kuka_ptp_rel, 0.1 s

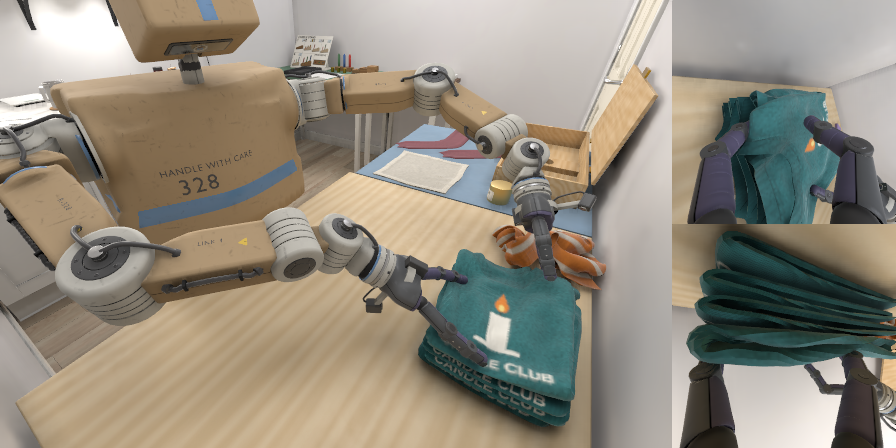R joints 80 -2 -81 70 -26 -37 0, 589 131 79, 70 54 -47, -61 79 0, 126, tips 0 -75 146, 0 74 147. L joints 105 44 -125 65 -3 31 -115, 650 279 98, 58 -64 -51, -6 -65 76, 47, tips 0 32 146, 0 -32 147. Torso joints 370. Base. Camera 688 -228 468, -61 55 -57, 68 74 -1

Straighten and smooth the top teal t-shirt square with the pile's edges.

L: PTP_REL {A1 0.08, A2 0.11, A3 -0.02, A4 0.29, A5 -0.03, A6 -0.17, A7 -0.03}
L: GRIP(50.0)
